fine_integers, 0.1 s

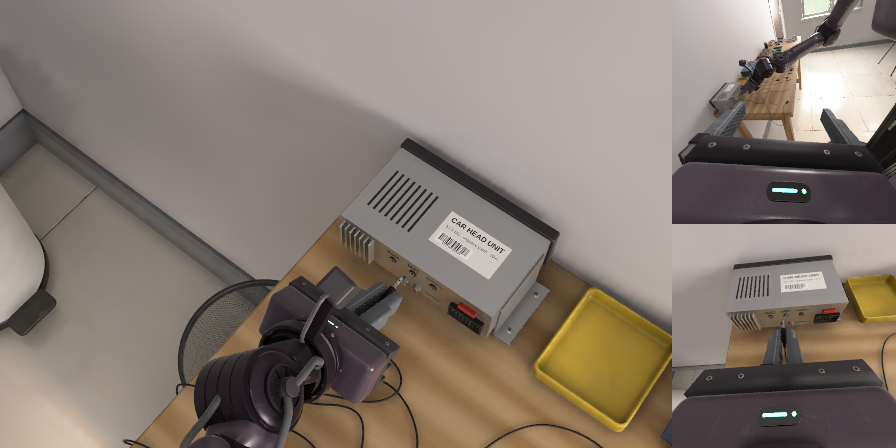R 631 -264 856, 81 -14 -57, -16 -99 0, 7. L 372 156 1069, 2 -96 -28, -97 5 -25, 110. Camera 304 -426 1661, 41 26 -87, 49 -87 -3
63110,-26394,85601,27101,-2175,14099,678,37237,15625,106933,12747,-16257,12356,11000

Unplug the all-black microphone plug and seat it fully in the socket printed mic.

63380,-27013,85584,27096,-2178,14087,0,37253,15640,106909,12752,-16265,12359,11000
